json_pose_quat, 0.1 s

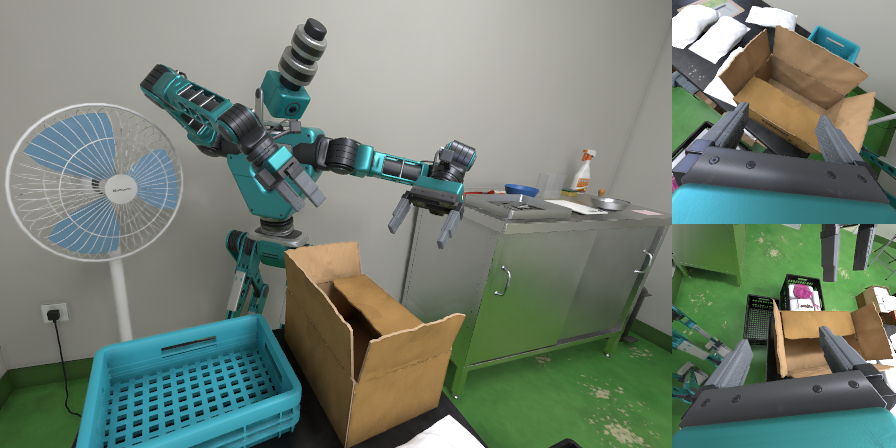R 375 238 301, -25 66 -71, 66 65 37, 94. L 387 474 278, 67 -29 -68, -39 -92 0, 94. Camera 1011 465 481, -92 -23 -32, -27 96 9
{"right": {"position": [0.375, 0.238, 0.301], "rotation": [0.240, -0.297, -0.876, -0.295], "gripper": 0.094}, "left": {"position": [0.387, 0.474, 0.278], "rotation": [0.078, 0.898, -0.185, 0.392], "gripper": 0.094}}

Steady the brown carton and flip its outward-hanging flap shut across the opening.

{"done": true}
